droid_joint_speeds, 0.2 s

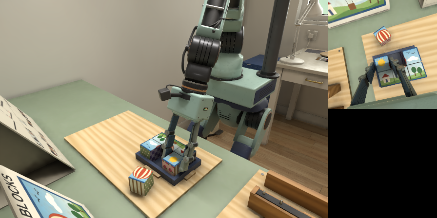R joints -31 25 -10 120 -13 17 35, 509 155 60, 35 0 -94, -1 -100 0, 51. Torso joints 303. Base. Camera 860 475 453, -62 -64 -46, -71 71 -2

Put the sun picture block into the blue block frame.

[0.00, 0.00, 0.00, 0.00, 0.00, 0.00, 0.00, 0.60, 0.000, 0.000, 0.000, 0.00]
